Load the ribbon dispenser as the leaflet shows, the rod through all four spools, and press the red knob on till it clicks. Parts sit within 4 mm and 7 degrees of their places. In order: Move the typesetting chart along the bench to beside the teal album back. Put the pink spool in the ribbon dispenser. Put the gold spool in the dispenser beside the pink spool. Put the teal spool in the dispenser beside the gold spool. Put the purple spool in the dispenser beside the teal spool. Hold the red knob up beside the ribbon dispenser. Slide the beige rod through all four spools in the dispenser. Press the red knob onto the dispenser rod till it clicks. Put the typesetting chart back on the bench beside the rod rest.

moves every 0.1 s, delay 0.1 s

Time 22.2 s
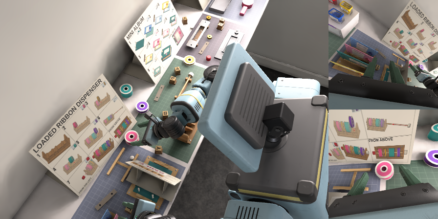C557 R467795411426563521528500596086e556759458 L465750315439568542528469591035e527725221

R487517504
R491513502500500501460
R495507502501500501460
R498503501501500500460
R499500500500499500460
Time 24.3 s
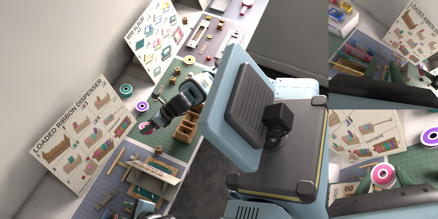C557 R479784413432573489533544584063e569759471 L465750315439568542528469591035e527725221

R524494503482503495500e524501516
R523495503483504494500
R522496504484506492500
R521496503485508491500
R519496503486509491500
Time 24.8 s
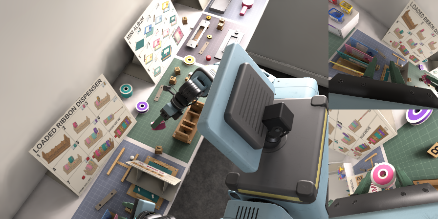C557 R492781415438573471545563563063e581760479 L465750315439568542528469591035e527725221

R519497504487509490500
R518497504488509489500
R517497503489510488500
R516498503489511488500
R515498503490511488500e508495505
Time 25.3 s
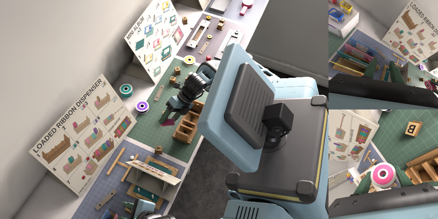C557 R502779416446576464567564537063e588760482 L465750315439568542528469591035e527725221

R515498503491510488500
R514497503491511488500
R514498503491511487500
R514498503491511487500
R514498502491511487500
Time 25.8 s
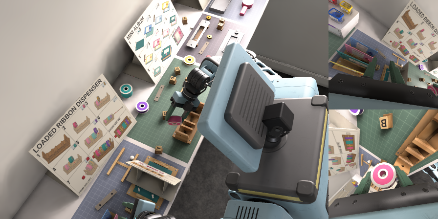C557 R511777418457581460587549507063e592758484 L465750315439568542528469591035e527725221

R514498502491511487500
R514498503492511488500
R514498503492511488500
R514497502491511487500
R514498502491511487500
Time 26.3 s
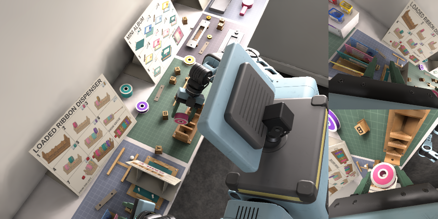C557 R518776419466583455594529483063e595757485 L465750315439568542528469591035e527725221

R512500502491511488500
R511503501490511489500
R508510500488511490500
R504515499488511492500
R501511499492507495500
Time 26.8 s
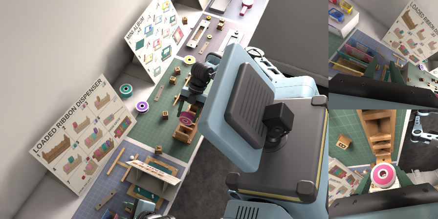C557 R523780419472578445591502458063e602759486 L465750315439568542528469591035e527725221

R500504500
hold
hold
hold
R499511496500501500500
R498522493501502500500
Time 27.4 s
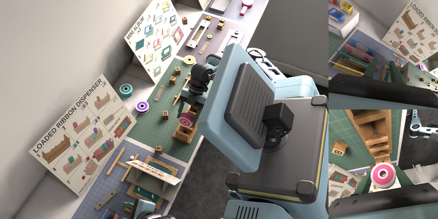C557 R523781419472578443590500456063e603760486 L465750315439568542528469591035e527725221

R498525494
R498523497500501500500e502506498
R499519499
R500515500
R500512500
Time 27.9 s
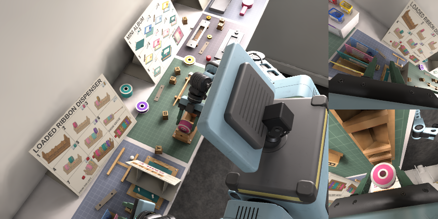C557 R522793417471578444589500454063e604764485 L465750315439568542528469591035e527725221

R500511500
R500507499
R500503499500500500523
hold
R500501500
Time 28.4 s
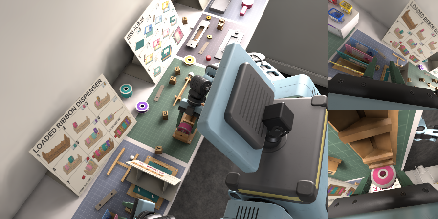C557 R523797417471578445589500454067e605765484 L465750315439568542528469591035e527725221

hold
hold
hold
R500477500502499500500
R501456502505498500500
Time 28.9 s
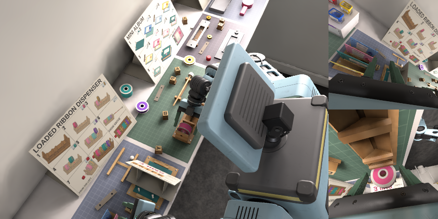C557 R523797417472578445589500454086e605765484 L465750315439568542528469591035e527725221

R501456509510497503500
R502471516514496505500
R503485523517496507500
R504495527517497508500
R504500529517498509500
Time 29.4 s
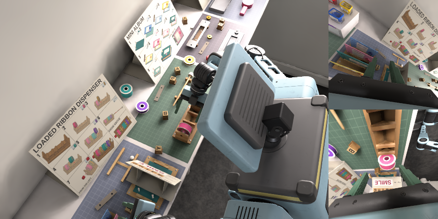C557 R524780425468587462591517462086e601756487 L465750315439568542528469591035e527725221

R503501529517498509500
R503502529517497509500
R503502529517497509500
R503501529517498509500
R503500530517498508500e521488504
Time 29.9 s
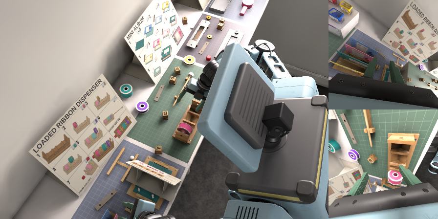C557 R526780441454588488587542476086e611751490 L465750315439568542528469591035e527725221

R504500530517497508500
R504500531518497508500
R505500533518497507500
R505500535518496505500
R505500537518496504500
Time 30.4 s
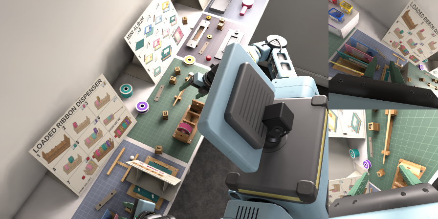C557 R528780458442581514581558498086e623746491 L465750315439568542528469591035e527725221

R506500538518496503500
R507500541519496501500
R508501543518495498500
R509501544518495495500
R510501545517495493500
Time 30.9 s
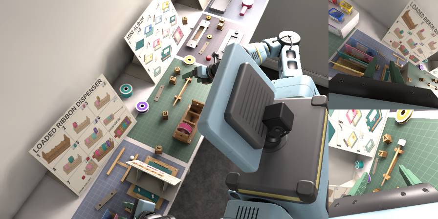C557 R532780480440572534580555525086e636739490 L465750315439568542528469591035e527725221

R510502544515496490500
R510502543514496488500
R510502543514496487500
R510503543514497487500
R508505543514497487500
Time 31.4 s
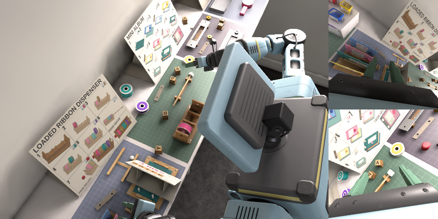C557 R538781504452572549586527544086e640736489 L465750315439568542528469591035e527725221

R505510542514496488500
R498522537515495492500
R492531530514494496500
R493523517509496499500
R497509506
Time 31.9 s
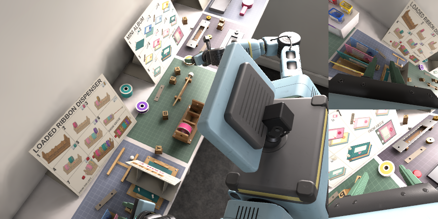C557 R538792524458566563583500555086e637740490 L465750315439568542528469591035e527725221

hold
R500500499500500500500
hold
hold
R496516509
R492530518e489512501
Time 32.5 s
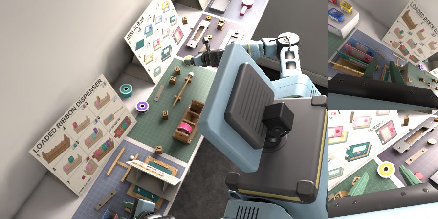C557 R538792524458564564583500555086e637741490 L465750315439568542528469591035e527725221

R491532519e487512501
R492521514500500501460
R496511507500500501460
R499504502500500500460
R500501500500500500460
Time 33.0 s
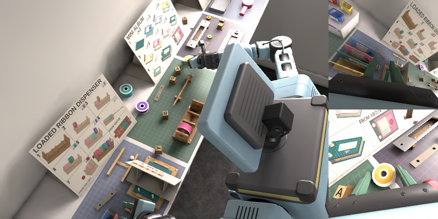C557 R535805532457564564583501556065e631747490 L465750315439568542528469591035e527725221

R500501500500500500490
R500501500500500500490
R500501500500500500490
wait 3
R503478495496502499500
R506457489492504500500
R504454478489504504500
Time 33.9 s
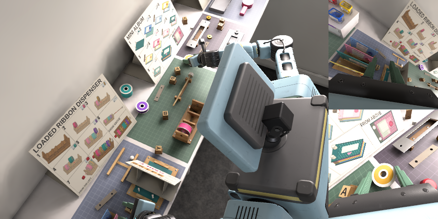C557 R535799530458567562584503554062e632745490 L465750316439568542528469591035e527725221

R500466467486504508500
R497478461485504511500
R495488459486503512500
R494493458486503513500
R494493458486503513500
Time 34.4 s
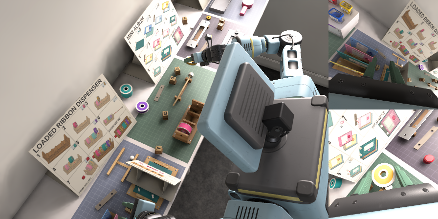C557 R534785512450572548585530544062e638738490 L465750315439568542528469591035e527725221

R494493457485503512500
R494494456484504511500
R495494456484504509500
R495494456483504506500
R496494456482505503500
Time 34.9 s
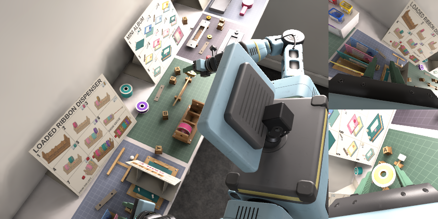C557 R531782488438572532578557525062e639737489 L465750315439568542528469591035e527725221

R496495458481505500500
R497495460481504497500e483505503
R497496462482503496500
R498496464482503494500
R498497465482503493500
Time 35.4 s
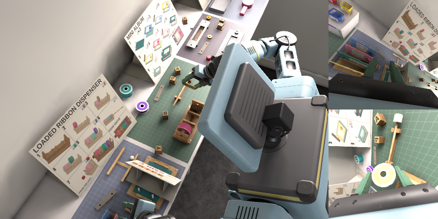C557 R529779464443582508581558495062e630741491 L465750315439568542528469591035e527725221

R498496468483503492500
R499497469483502491500
R500497470483502491500
R499496471483502491500
R499496471483502490500
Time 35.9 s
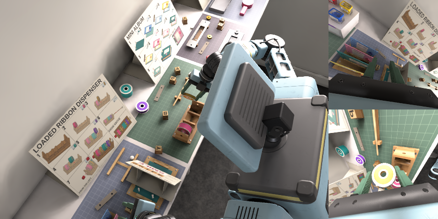C557 R528777448455588486588542476062e620745491 L465750315439568542528469591035e527725221

R499496471484502490500
R499496470484502491500e482505498
R500497471483502491500
R500502473483502491500
R499509475483503492500
